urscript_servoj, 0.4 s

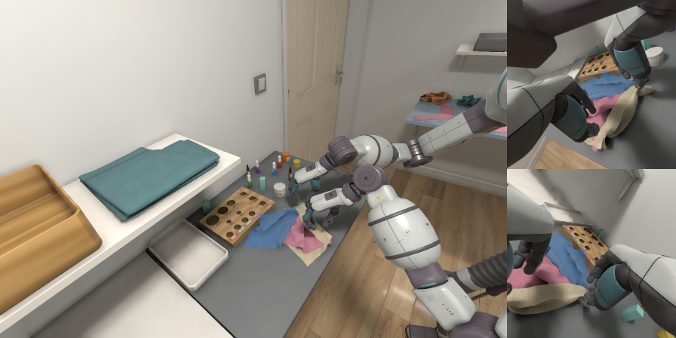R joints 43 32 -31 116 19 -77 33, 685 -149 84, 8 2 -100, 99 13 9, 22, tips 21 37 153, 29 79 155, 6 79 155. L joints 42 12 -44 118 -13 -100 53, 613 -20 85, 8 2 -100, -97 -22 -8, 23, tips 21 -36 153, 30 -80 154, 6 -80 154. Torso joints 483. Base. Camera 624 604 755, 27 -78 -57, -96 -27 -9
servoj([0.7441, 0.5670, -0.5347, 2.0260, 0.3229, -1.3436, 0.5724]) # right
rq_move(208) # right
set_thumb([0.021, 0.037, 0.153]) # right
set_index([0.029, 0.079, 0.155]) # right
set_middle([0.006, 0.079, 0.155]) # right
servoj([0.7339, 0.2030, -0.7713, 2.0593, -0.2316, -1.7540, 0.9312]) # left
rq_move(206) # left
set_thumb([0.021, -0.036, 0.153]) # left
set_index([0.030, -0.080, 0.154]) # left
set_middle([0.006, -0.080, 0.154]) # left
set_torso([0.483])
set_base([0.000, 0.000, 0.0000])

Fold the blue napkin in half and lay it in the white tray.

servoj([0.7478, 0.5666, -0.5279, 2.0376, 0.3258, -1.3689, 0.5824]) # right
rq_move(164) # right
set_thumb([0.021, 0.026, 0.153]) # right
set_index([0.030, 0.089, 0.155]) # right
set_middle([0.006, 0.090, 0.155]) # right
servoj([0.7436, 0.2031, -0.7619, 2.0597, -0.2198, -1.7555, 0.9192]) # left
rq_move(163) # left
set_thumb([0.021, -0.026, 0.153]) # left
set_index([0.030, -0.090, 0.155]) # left
set_middle([0.006, -0.090, 0.154]) # left
